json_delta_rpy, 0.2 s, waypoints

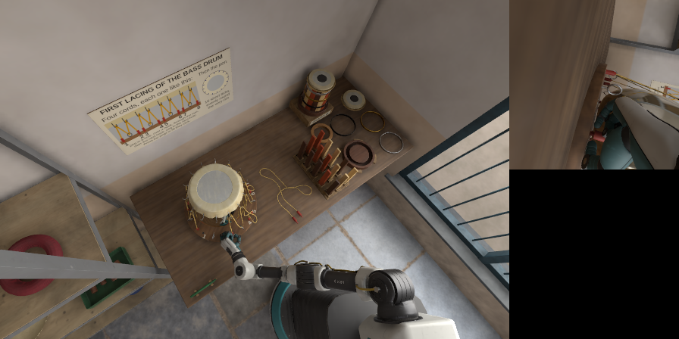R 490 -464 28, -26 -84 -47, 94 -34 8, 12, tips 17 27 106, 18 65 108, 6 43 70, -10 40 61, -22 39 56. Base. Camera 437 -241 1405, -6 -38 -92, -100 7 3

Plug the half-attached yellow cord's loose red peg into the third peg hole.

{"arm": {"position": {"x": 0.1, "y": -0.3, "z": 3.9}, "thumb": {"thumb_x": 0.5, "thumb_y": -0.2, "thumb_z": -0.1}, "index": {"index_x": -0.4, "index_y": 0.0, "index_z": -0.1}, "middle": {"middle_x": 0.0, "middle_y": 0.0, "middle_z": 3.3}, "ring": {"ring_x": 0.0, "ring_y": 0.0, "ring_z": 4.0}, "little": {"little_x": -0.1, "little_y": -0.5, "little_z": 2.9}}, "base": {"forward": 0.0, "left": 0.1, "turn_left": 0.0}}
